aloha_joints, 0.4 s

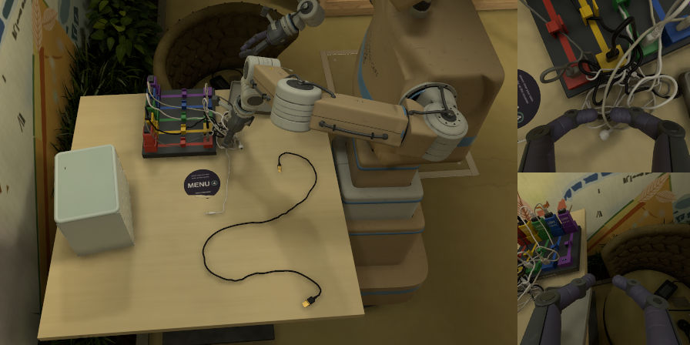R joints 49 65 -71 144 -29 -74 -144, 419 -275 100, 83 5 -55, -11 -96 -24, 22, tips 0 -20 146, 0 19 147. L joints 102 -5 -116 80 -57 -5 -114, 473 14 32, 32 -12 -94, -35 -94 0, 14, tips 0 16 130, 0 -15 131. Torso joints 400. Base. Camera 429 899 1124, -3 -57 -82, -100 4 1
[1.785, -0.088, -2.023, 1.394, -0.988, -0.084, -1.987, 0.11, 0.000, 0.016, 0.130, 0.000, -0.015, 0.131, 0.863, 1.141, -1.231, 2.511, -0.513, -1.287, -2.518, 0.18, 0.000, -0.020, 0.146, 0.000, 0.019, 0.147, 0.400, 0.000, 0.000, 0.000]

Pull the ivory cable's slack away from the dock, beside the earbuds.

[1.784, -0.089, -2.024, 1.394, -0.987, -0.087, -1.988, 0.03, 0.000, 0.010, 0.130, 0.000, -0.010, 0.131, 0.864, 1.142, -1.232, 2.511, -0.512, -1.286, -2.519, 0.18, 0.000, -0.020, 0.146, 0.000, 0.020, 0.147, 0.400, 0.000, 0.000, 0.000]
